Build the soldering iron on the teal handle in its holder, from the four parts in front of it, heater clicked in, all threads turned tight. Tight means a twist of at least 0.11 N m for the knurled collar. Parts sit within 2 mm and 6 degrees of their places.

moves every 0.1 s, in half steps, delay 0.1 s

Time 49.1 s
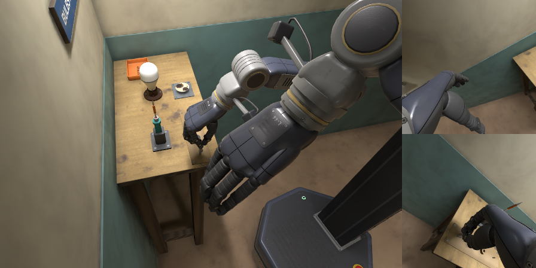C552 R499636355500600501403500477000t516538624i524550625m506556625r490541562l478539556e593612384 L514584300500600500591500542096t515512623i521394624m504394625r487393622l472396602e574549243

R495418503499500504500e433488566
R491410506
R484408510500500502500
R474408512
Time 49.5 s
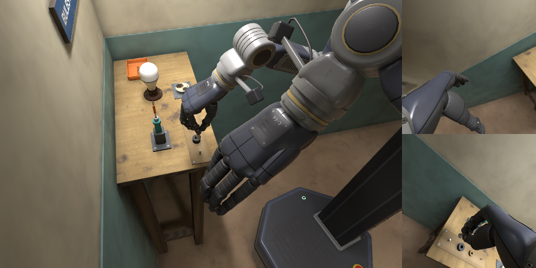C552 R497619356498600500403498478000t516538624i524550625m506556625r490541562l478539556e580610397 L514584300500600500591500542096t515512623i521394624m504394625r487393622l472396602e574549243

R460414515500500502500
R449424520
R437444529499500504500e433452531
R427464533
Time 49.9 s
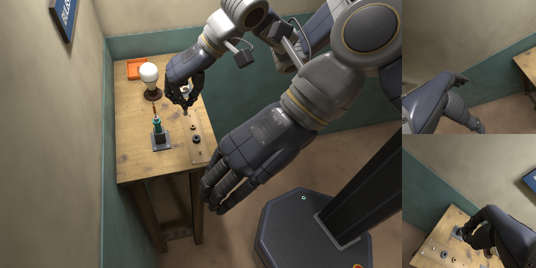C552 R488601360497600501403497478000t516538624i524550625m506556625r490541562l478539556e559600407 L514584300500600500591500542096t515512623i521394624m504394625r487393622l472396602e574549243

R431486532
R442502525500498502500
R459510517
R474510510
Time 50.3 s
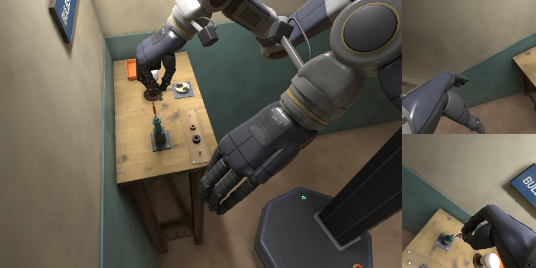C552 R473597366495600500403495477000t516538624i524550625m506556625r490541562l478539556e551593411 L514584301500600500591500542096t515512623i521394624m504394625r487393622l472396602e574549243

R489506505
hold
R504498499500502502500
R504498499
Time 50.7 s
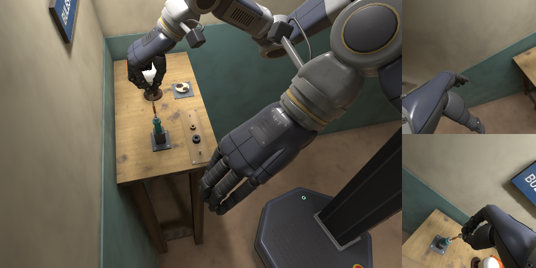C552 R469599368495600500403495477000t516538624i524550625m506556625r490541562l478539556e550593411 L514584300500600500591500542096t515512623i521394624m504394625r487393622l472396602e574549243

hold
hold
R504502499
R503506497
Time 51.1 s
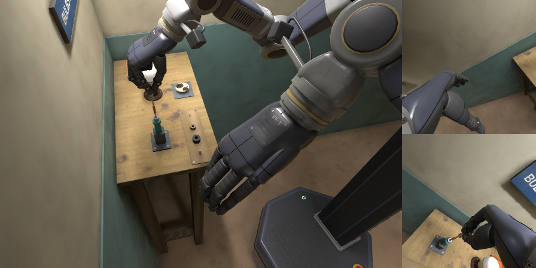C552 R469599368494600501403494477000t516538624i524550625m506556625r490541562l478539556e550593411 L514584300500600500591500542096t515512623i521394624m504394625r487393622l472396602e574549243

R503512497
R503516497
R504516499
R504514499
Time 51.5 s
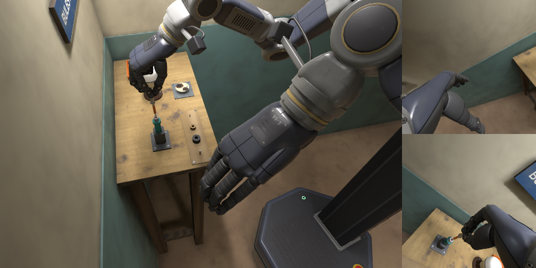C552 R469602368494600500403494477000t516538624i524550625m506556625r490541562l478539556e552594410 L514584300500600500591500542096t515512623i521394624m504394625r487393622l472396602e574549243

R502512500
R502512500
R504520499
R504528499
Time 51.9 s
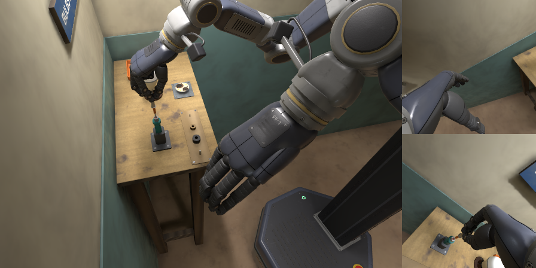C552 R469605368494600501403494477000t516538624i524550625m506556625r490541562l478539556e554596409 L514584300500600500591500542096t515512623i521394624m504394625r487393622l472396602e574549243

R502532500
R502530500
R504524499e511506502
R504518499
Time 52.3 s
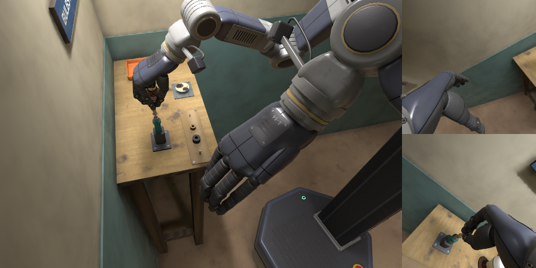C552 R469612368494600500403494477000t516538624i524550625m506556625r490541562l478539556e557599408 L514584300500600500591500542096t515512623i521394624m504394625r487393622l472396602e574549243

R502512500
R502506500
R504502499
hold
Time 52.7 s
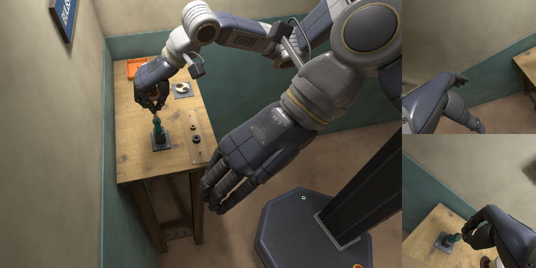C552 R469615368494600500403494477000t516538624i524550625m506556625r490541562l478539556e559600408 L514584301500600500591500542096t515512623i521394624m504394625r487393622l472396602e574549243

hold
Rt501502499
R502498500500502500500t500501500m500499500
R502496500500500500500t500499500i500501500m500501500
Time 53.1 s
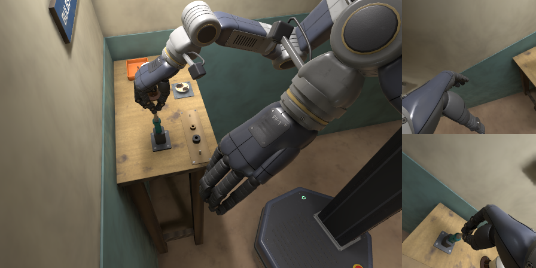C552 R469615368494600500403494478000t516538624i524550625m506556625r490541562l478539556e559600408 L514584300500600500591500542096t515512623i521394624m504394625r487393622l472396602e574549243

R504490499t500498500i500503500m500503500
R504470499t500497500i500504500m500504500
R506448499t500496500i500505500m500505500
R526438498t500488500i501517501m500511500r500500502l500500502
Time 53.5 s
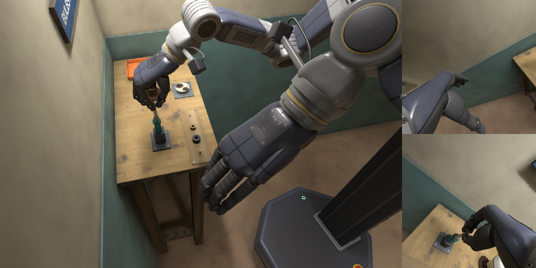C552 R469611368494600501403494477005t516536624i524552625m506559625r490541562l478539556e558599408 L514584300500600500591500542096t515512623i521394624m504394625r487393622l472396602e574549243

R553448498t500481500i501522500m500518500
R574494500500500498500t499485500i500520500m500514500r500499503
R582542502499500496500r500500502l501500502e574540483
R574572500501500494500i499504500
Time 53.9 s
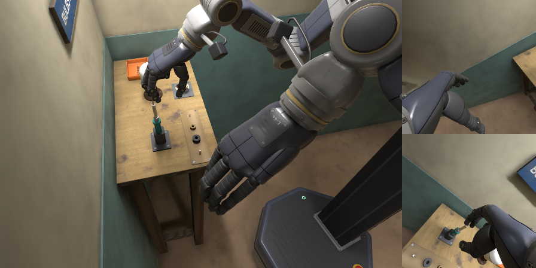C552 R481606368495600500403495477041t515519624i525574626m506576625r490540564l478539558e560600409 L514584300500600500591500542096t515512623i521394624m504394625r487393622l472396602e574549243

R561584499t500499500r500500501
R547594498499498496500
R534596498499498496500
R524592499501500496500
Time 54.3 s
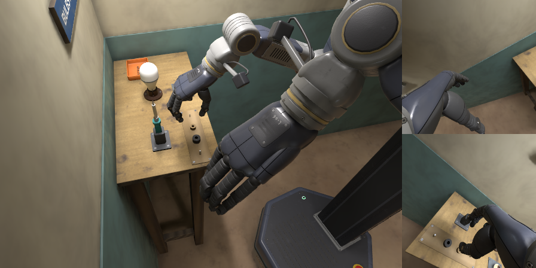C552 R493625368498600500403498477044t515517624i524576626m506576625r491540566l479539559e582610397 L514584300500600500591500542096t515512623i521394624m504394625r487393622l472396602e574549243

R514580499
R508560500
R504540501
R502518502500500500500
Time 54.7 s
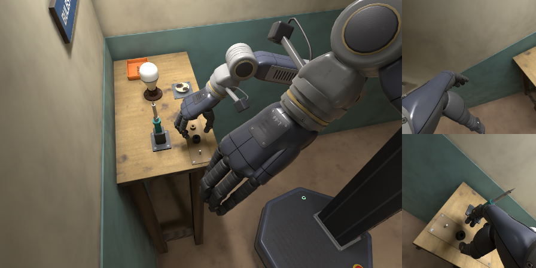C552 R496641368500600500403500477044t515517624i524576626m506576625r491540566l479539559e594613383 L514584300500600500591500542096t515512623i521394624m504394625r487393622l472396602e574549243

hold
hold
R504498499
hold
R502502500
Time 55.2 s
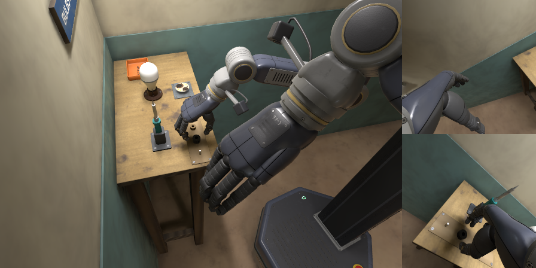C552 R496643368500600500403500477044t515517624i524576626m506576625r491540566l479539559e595613382 L514584300500600500591500542096t515512623i521394624m504394625r487393622l472396602e574549243

R502512500
R502522500
R502524500
R502518502
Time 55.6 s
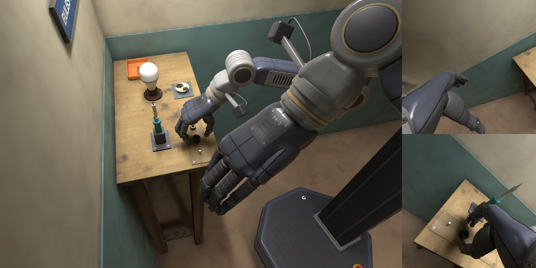C552 R496645368500600500403500477044t515517624i524576626m506576625r491540566l479539559e596613381 L514584300500600500591500542096t515512623i521394624m504394625r487393622l472396602e574549243

hold
R504500499
hold
hold
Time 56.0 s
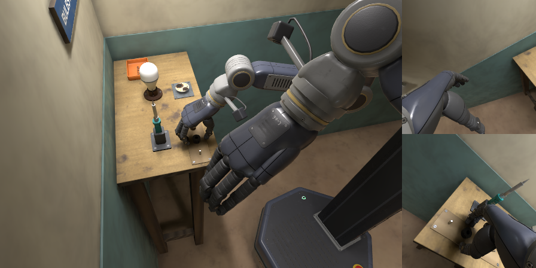C552 R496648368500600500403500477044t515517624i524576626m506576625r491540566l479539559e597612379 L514584300500600500591500542096t515512623i521394624m504394625r487393622l472396602e574549243

Rt500505500i500495500m500496500
Rm500495500
R502498502t500505500i500494500m500495500
Rt500505500i500494500m500495500
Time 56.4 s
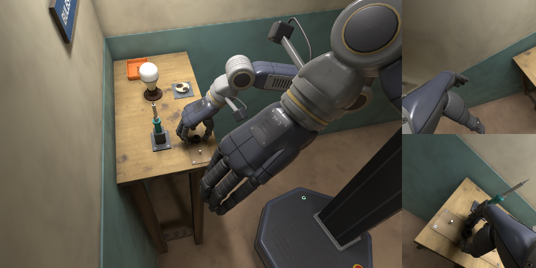C552 R496648368500600500403500477036t515521624i524572626m506573625r491540566l479539559e597612379 L514584300500600500591500542096t515512623i521394624m504394625r487393622l472396602e574549243

Rt500504500i500494500m500495500
Rt500504500i500494500m500495500
Rt500504500i500494500m500495500
Rt500504500i500494500m500495500
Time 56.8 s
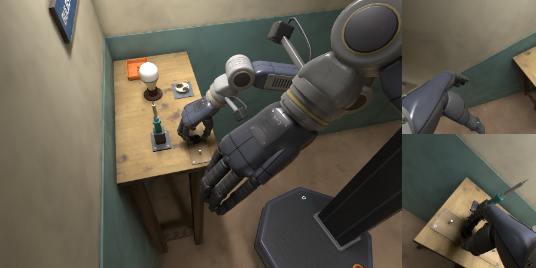C552 R496648368500600500403500477025t515526624i524565626m506567625r491540566l479539559e597612379 L514584300500600500591500542096t515512623i521394624m504394625r487393622l472396602e574549243

Rt500505500i500494500m500495500
Rt500505500m500495500
Rt500500499i500499500m500494500
Rt501505499i499497499m500498499
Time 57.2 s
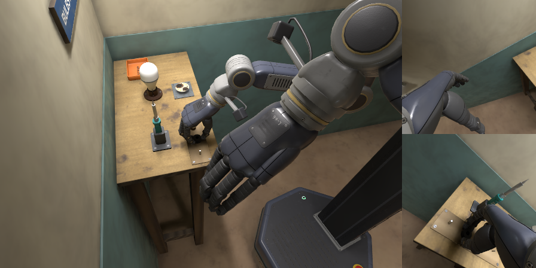C552 R496648368500600500403500477018t515528625i524560626m506562626r491540566l479539559e597612379 L514584300500600500591500542096t515512623i521394624m504394625r487393622l472396602e574549243

Rt501510497i499495498m500497498r499500498l500500498
Rm500499498r500500497
Rt501509498l501500497
R502498500m500497499r500500497
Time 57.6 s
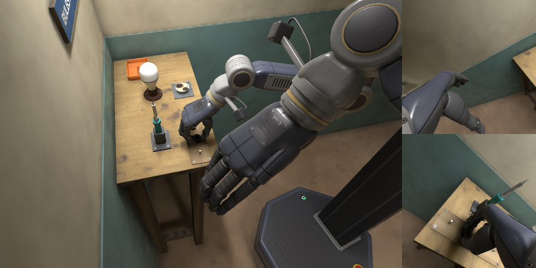C552 R496648368500600500403500477017t515529624i524560626m506562625r490540564l479539558e597612379 L514584300500600500591500542096t515512623i521394624m504394625r487393622l472396602e574549243

R502494500r500500497l501500498
R502486500l500500498
R502480500m500496498r500500497l500500498
R502486500l500500498
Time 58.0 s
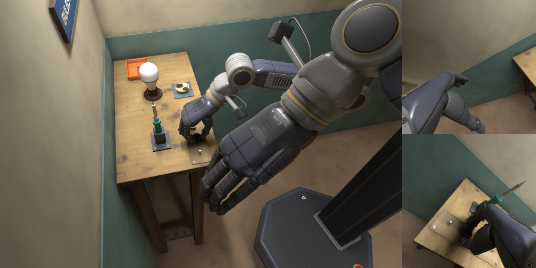C552 R496646368500600500403500477017t515529624i524560626m506562626r490540561l479539555e596613380 L514584300500600500591500542096t515512623i521394624m504394625r487393622l472396602e574549243

Rt501509498r500501497l500501498
Rl500501498
Ri499495499
R502494502r499501499l500501499
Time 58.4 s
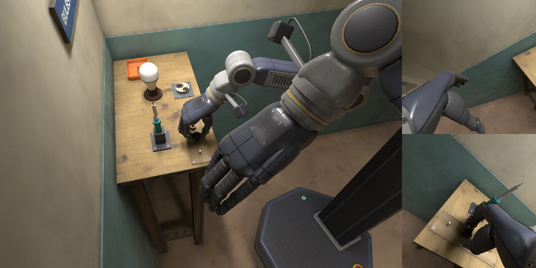C552 R496645368500600500403500477017t515529624i524560626m507562625r491541558l479540553e596613381 L514584300500600500591500542096t515512623i521394624m504394625r487393622l472396602e574549243

R502476502t501510498r499501499l500501499
R502452500
R498428500i499494498r500501499l500501499e462496560
R494410501498500498500m499495499
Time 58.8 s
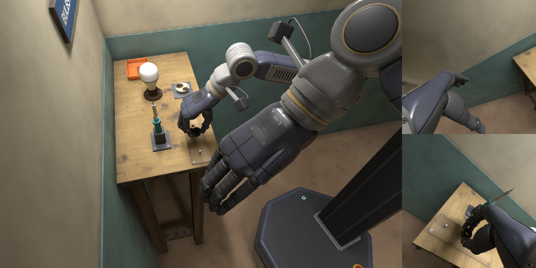C552 R495638368500600500403500477017t515529625i524560626m507562625r490542557l478541552e594613383 L514584300500600500591500542096t515512623i521394624m504394625r487393622l472396602e574549243

R488406503t501510497r500501499
R481406498
R471408498498500498500
R459414499
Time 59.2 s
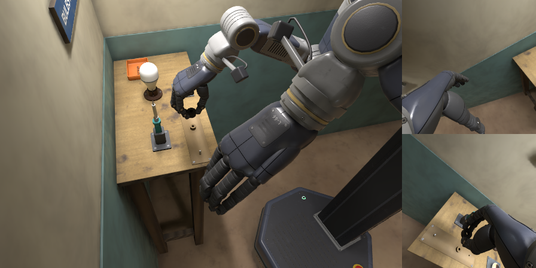C552 R492617368500600499403500477016t515529624i525559626m506562626r490543556l478542551e579609401 L514584301500600500591500542096t515512623i521394624m504394625r487393622l472396602e574549243

R442428499
R432444499498500500500
R430470499e432456517
R436494500e453466509
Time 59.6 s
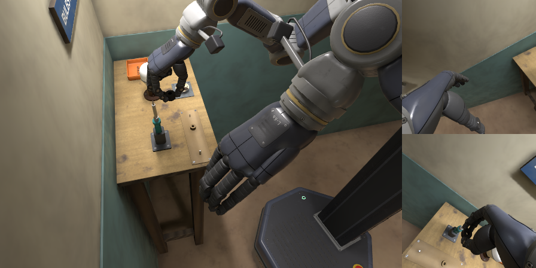C552 R478603368501600498403501477016t515529624i525559626m506562626r490543556l478542551e558598410 L514584300500600500591500542096t515512623i521394624m504394625r487393622l472396602e574549243

R455508500
R473512498
R487508499
hold
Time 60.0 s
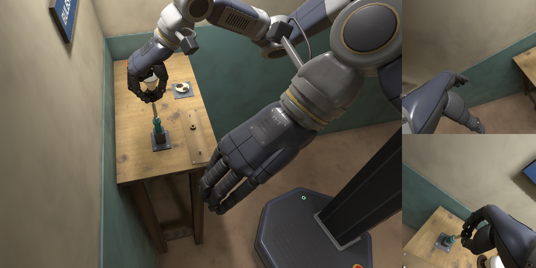C552 R468605368501600498403501477016t515529624i525559626m506562626r490543556l478542551e551593411 L514584301500600500591500542096t515512623i521394624m504394625r487393622l472396602e574549243

hold
hold
hold
R504504499
R506512501498500502500
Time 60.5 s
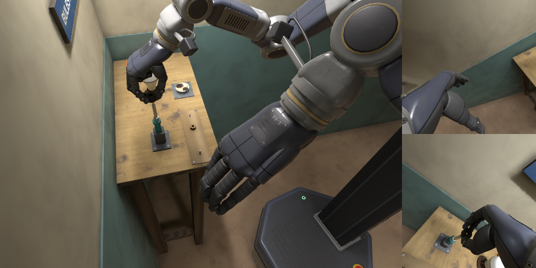C552 R468605368501600498403500477016t515529624i525559626m506562626r490543556l478542551e551593411 L514584301500600500591500542096t515512623i521394624m504394625r487393622l472396602e574549243

R506518501
R504520499
R502518500
R502514500
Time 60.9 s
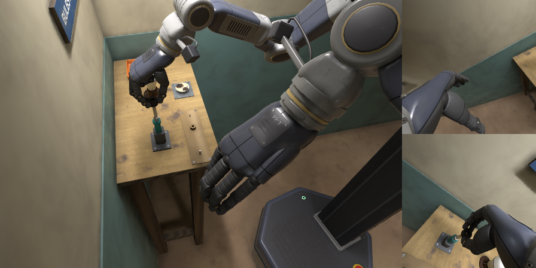C552 R468610368500600497403499477016t515529624i525559626m506562626r490543556l478542551e554595410 L514584301500600500591500542096t515512623i521394624m504394625r487393622l472396602e574549243

R502510500
R504510499
R504514499
R504516499
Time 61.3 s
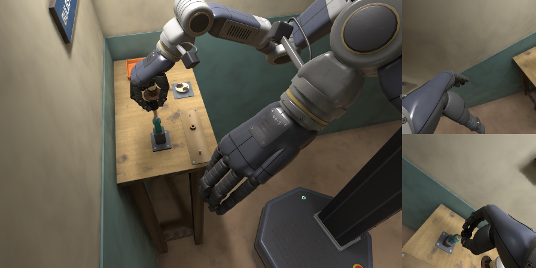C552 R468613368500600497403499477016t515529624i525559626m506562626r490543556l478542551e555597409 L514584300500600500591500542096t515512623i521394624m504394625r487393622l472396602e574549243

R502510500
hold
hold
R503498497
